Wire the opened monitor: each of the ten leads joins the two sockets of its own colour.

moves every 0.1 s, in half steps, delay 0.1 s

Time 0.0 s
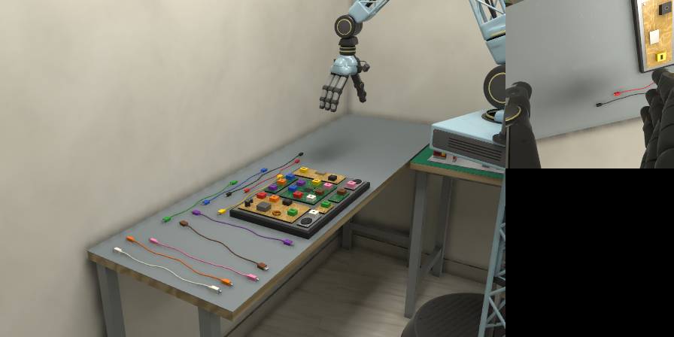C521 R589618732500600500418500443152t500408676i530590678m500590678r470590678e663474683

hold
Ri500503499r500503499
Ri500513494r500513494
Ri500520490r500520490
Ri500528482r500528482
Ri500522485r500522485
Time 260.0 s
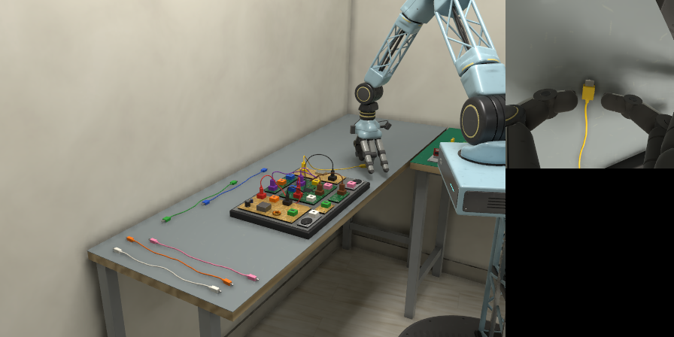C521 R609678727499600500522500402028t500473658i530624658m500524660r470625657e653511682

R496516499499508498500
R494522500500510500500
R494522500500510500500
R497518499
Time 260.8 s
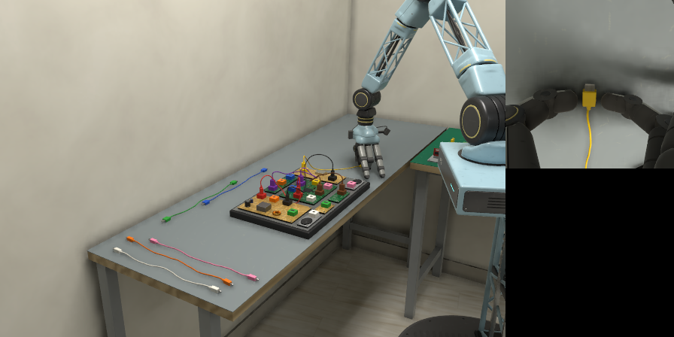C521 R608684727500600500515500401028t500473658i530624658m500524660r470625657e649515684

Rt500506500m500496500
hold
Rt500504500m500496500
Rm500496500
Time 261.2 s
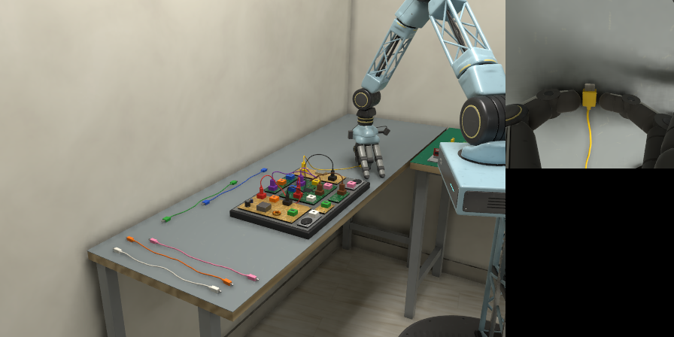C521 R607684727500600500515500401020t500478657i530624658m500521659r470625657e649515684

Rt500503500m500496500
Rm500496500
Rt500503500m500496500
Rt500499500m500500501
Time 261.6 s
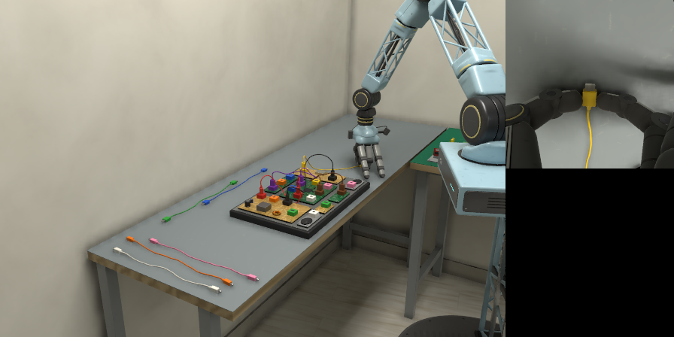C521 R607684727500600500515500401014t500480658i530624658m500517660r470625657e649515684

Rt500501499i500499500m500497499r500498502
Rt500502498i500495504m500495497r500493506
Ri500491507r500492506
R500500500t500503499i500491507m500495498r500492507
Ri500491507r500492506
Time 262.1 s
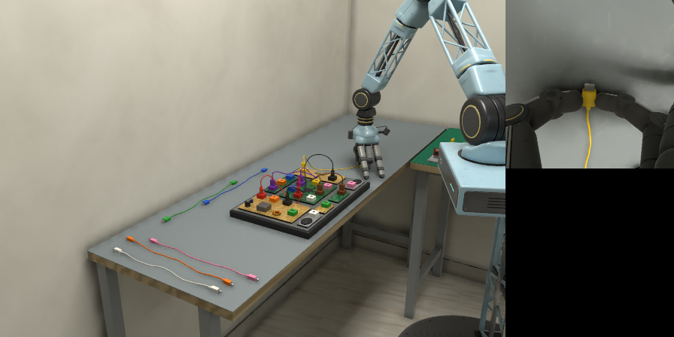C521 R607684726500600499515499401013t500480657i530618662m500516659r470620661e649515684

Ri500492506r500492506
Rt500504499i500492506r500492506
R499502504504500501500r500492506
R499504504
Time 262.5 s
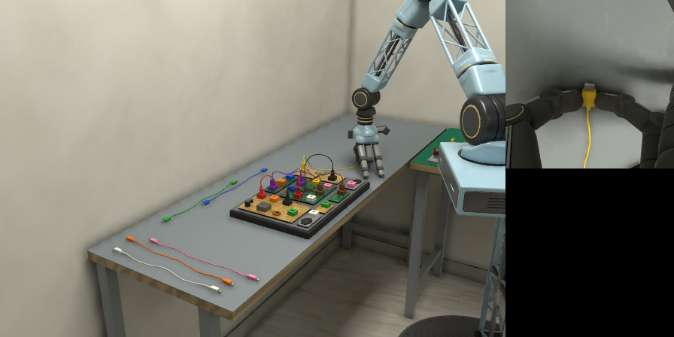C521 R607683726501600498515498401012t500480657i530615665m500516659r470616665e649515685

hold
Ri500504497m500495498r500504497
hold
Ri500504497r500504497
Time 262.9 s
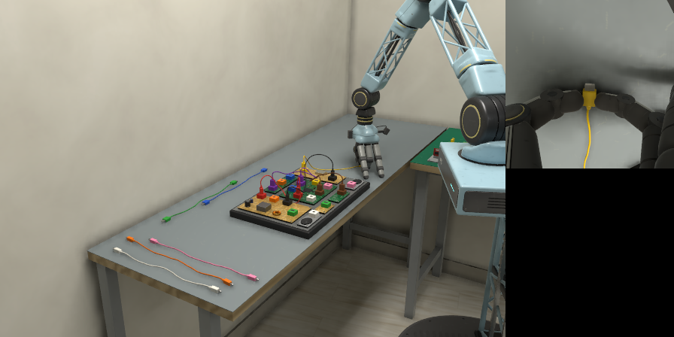C521 R607683726501600498515497401012t500480658i530616664m500516659r470617664e649515685

Ri500504497r500504497
Ri500504497
Ri500504496r500503497
hold
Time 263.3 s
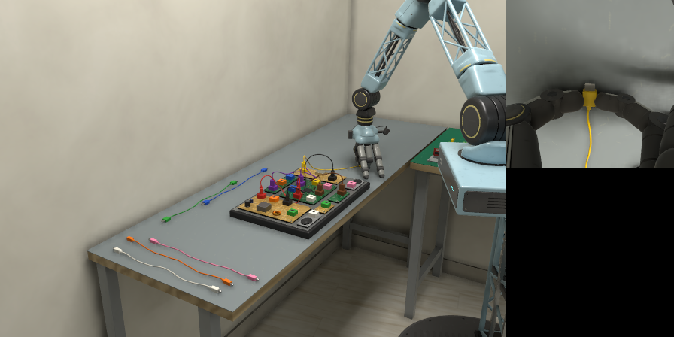C521 R607684727501600499515499401012t500481658i530620661m500516659r470620661e649515684

Ri500499501r500504496
Rr500501500
Ri500499501r500499501
Ri500499501r500499501
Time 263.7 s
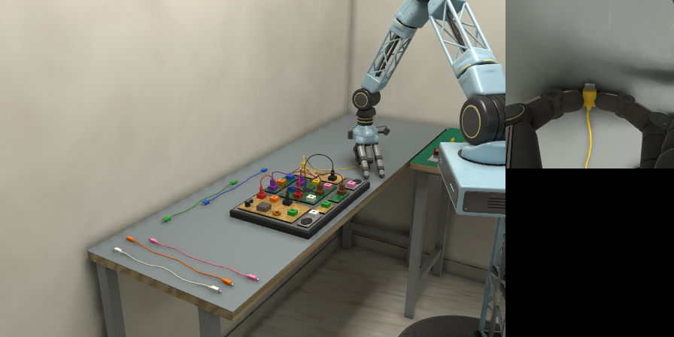C521 R607684727500600500515500401012t500481658i530622660m500516659r470623658e648515684

Ri500499501r500499501
Rr500499501
R500496500r500503497
R499490498i500498502
R501480489
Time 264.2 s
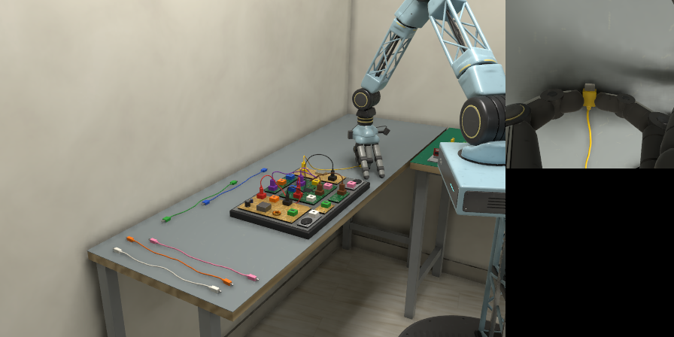C521 R607683727501600500515500401012t500480658i530621661m500516659r470623658e648514684

R501464472i500501499r500501499
R499454448i500503497r500500501
R499450418
R499458392500498500500
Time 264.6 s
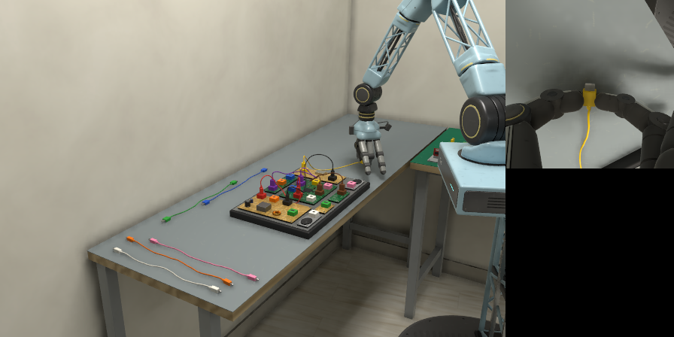C521 R607677721500600500515500401012t500480658i530620661m500516659r470625657e649508678

R499470374
R498484365498498501500
R496494366498498501500
R496502385498498501500
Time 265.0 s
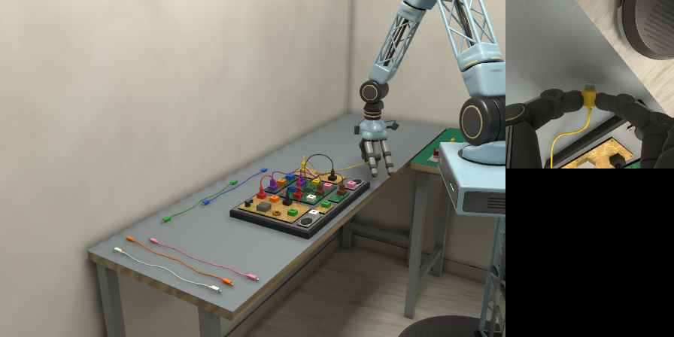C521 R607670692500600501516501401012t500480658i530622659m500516659r470624657e645495659

R495510411
R495514442
R497516472
R497512491
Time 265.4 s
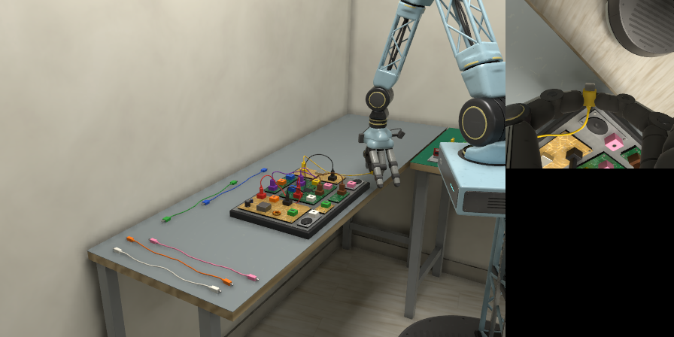C521 R607672675500600501516501401012t500480658i530622659m500516659r470624657e638493654

hold
R500500500500498500500
hold
R500500500
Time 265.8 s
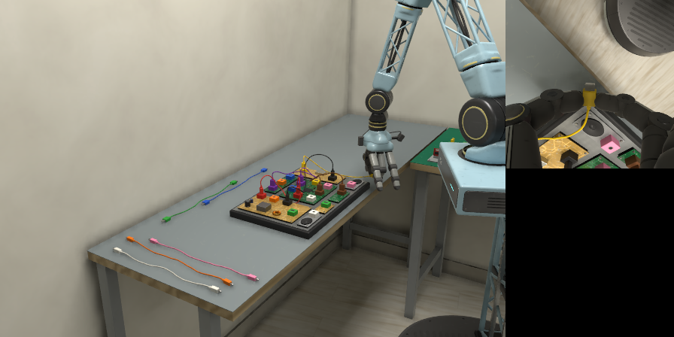C521 R607673674500600500517500402012t500480658i530622659m500516659r470624657e638494654

hold
R498504501
R497506499
R497512499499500498500
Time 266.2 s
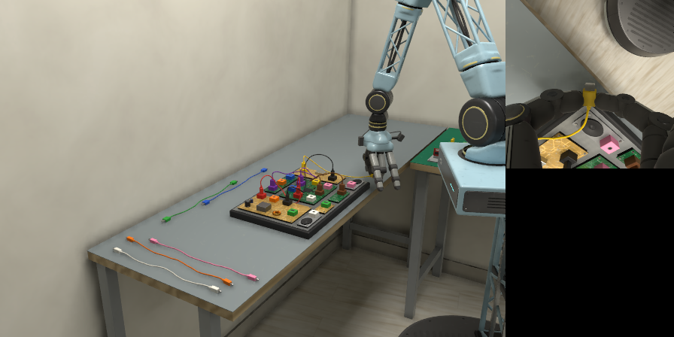C521 R606673675500600500517500402012t500480658i530622659m500516659r470624657e637494655

R497518499498500494500
R495520498500500487500
R496520499500500481500
R497518497499500473500
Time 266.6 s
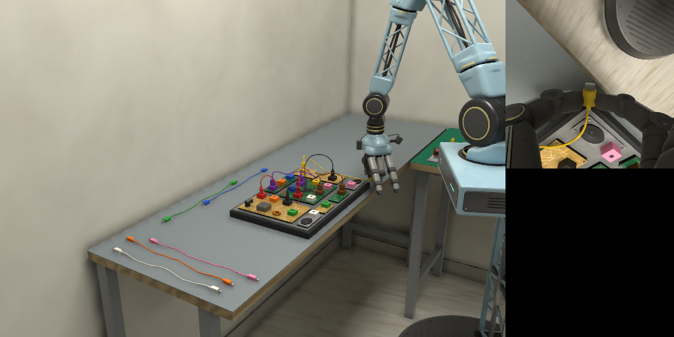C521 R606677674506600500517499402012t500480658i530622659m500516659r470624657e628497656

R499516498498502465500
R497514499500502464500e414534489
R496512499502502468500
R498508501500500477500
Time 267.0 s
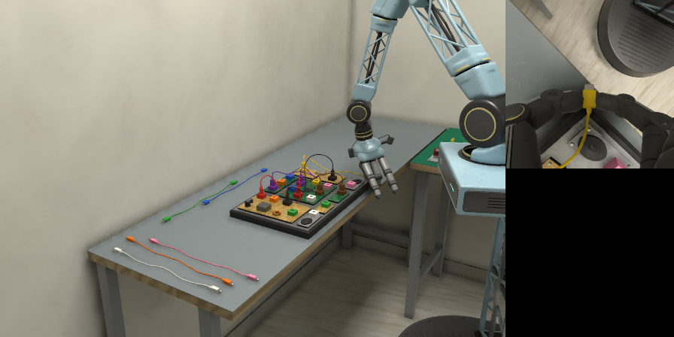C521 R606680674526597499516495401012t500481658i530622659m500516659r470624657e617502655

R500506500500500483500
hold
hold
hold
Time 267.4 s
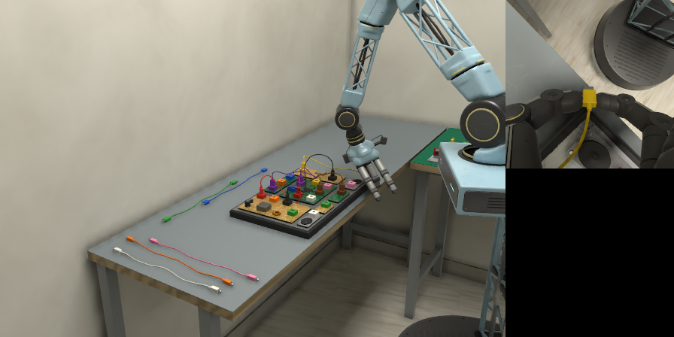C521 R607681674538592499514493401012t500480658i530622659m500516660r470624657e609506655

hold
Rt500504498i500501499m500494497
R500498500t500513493i500496503m500481489r500495504
R504494501t500521488i500492506m500469479r500493506
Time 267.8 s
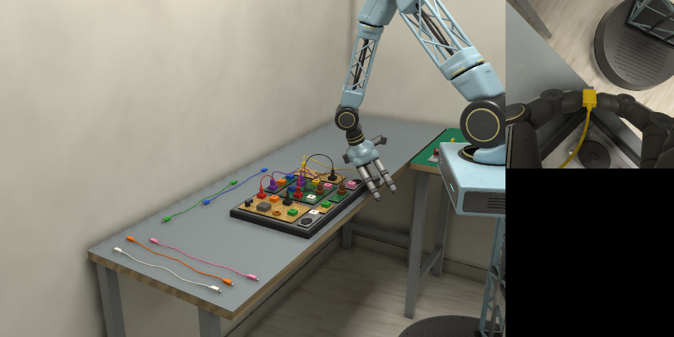C521 R607681674538593499515493401012t500481658i530622659m500516660r470624657e609506655

R511490501499500504500t500522485m500466475r500493506
R522480503499500515500t500522486i500492506r500492506
R530472507501498527500i500492505r500492506
R532472508501498534500i500492505r500492506e586452485
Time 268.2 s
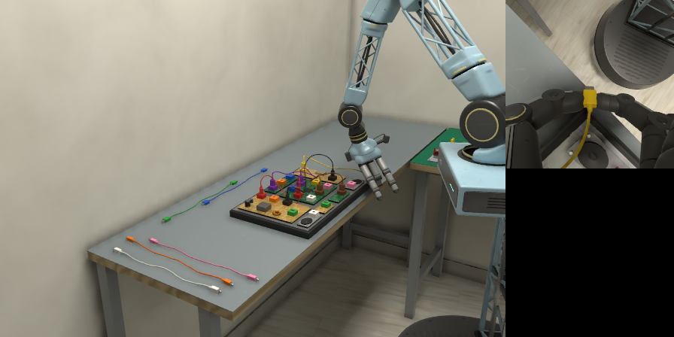C521 R609679674534594499515494401010t500482657i530615665m500516659r470617664e614503654

R527476505499498534500i500492505r500492505e583460488
R523480505500500532500i500492505r500492505e583466495
R521482505501500527500i500492504r500493504e581476502
R516486505501500521500i500492504r500493504
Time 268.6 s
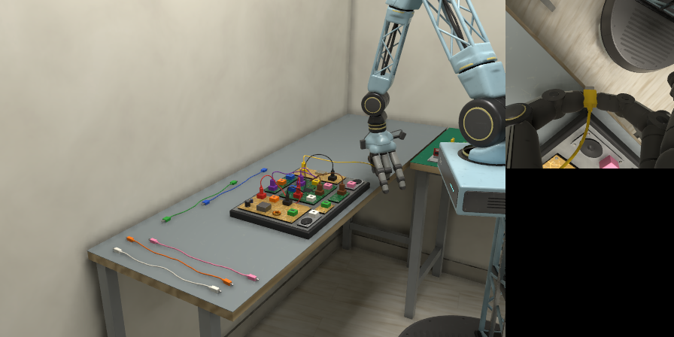C521 R614673676508600500517498401010t500482657i530604671m500516659r470606671e635493652

R510492503500500513500i500493504r500494503
hold
Ri500496502r500496502
hold
